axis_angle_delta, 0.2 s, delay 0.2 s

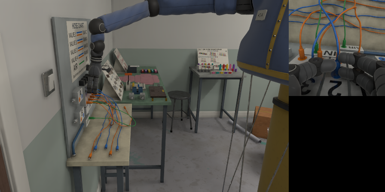R 868 -472 222, 14 -10 -99, 20 98 -7, 3, tips 0 -13 159, 15 11 161, -15 14 161. Base. Camera 870 772 606, -22 -92 -32, -97 23 1

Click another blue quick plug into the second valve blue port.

position: 0.7 -0.1 0.1; rotation: -0.55 0.83 0.08 0.5; gripper: 0.0; thumb: 0.0 1.8 -1.2; index: 0.0 -1.6 -1.0; middle: 0.0 -1.7 -1.0
base: 0.0 0.0 0.0
